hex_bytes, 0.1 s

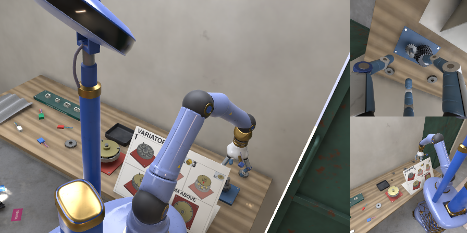R 371 995 1026, 2 100 1, -86 1 52, 70, tips 0 -44 147, 37 21 147, -37 21 147. Base. Camera 1130, 7 59 81, 99 -12 0

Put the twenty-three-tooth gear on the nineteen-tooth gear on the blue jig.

6EA7B08397FC7FD6E87AF800800800800800800800800800800800800
